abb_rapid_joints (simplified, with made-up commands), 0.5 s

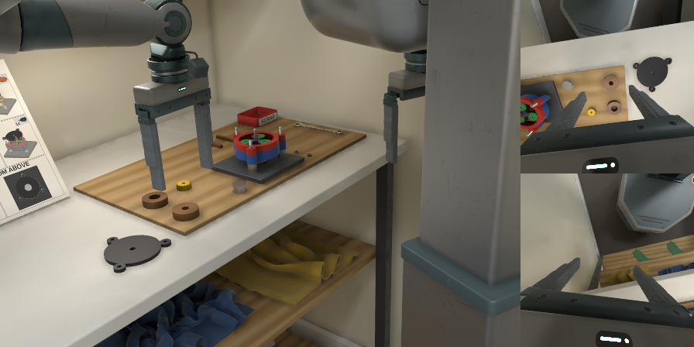R joints 6 38 -22 121 39 -107 36, 415 -316 31, 0 0 -100, 0 100 0, 128. L joints 64 41 -94 120 63 -82 104, 461 172 87, -1 0 -100, -38 92 0, 102. Torso joints 804. Base. Camera -481 467 486, 83 -39 -39, -45 -89 -7
T_ROB_R: MoveAbsJ [5.7,38.1,-21.7,120.9,39.3,-106.6,36.3], v10, fine, tool0;
T_ROB_R: g_MoveTo 128.0;
T_ROB_L: MoveAbsJ [64.4,41.0,-93.9,119.5,63.1,-82.1,103.6], v10, fine, tool0;
T_ROB_L: g_MoveTo 102.3;
Set_torso [804.1];
Set_base [0.0,0.0,0.0];

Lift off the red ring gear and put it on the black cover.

T_ROB_R: MoveAbsJ [5.6,38.1,-21.7,120.9,39.3,-106.5,36.3], v10, fine, tool0;
T_ROB_L: MoveAbsJ [69.2,19.5,-90.3,99.3,69.6,-86.0,103.0], v400, fine, tool0;
Set_torso [805.0];
Set_base [-0.1,0.0,0.0];
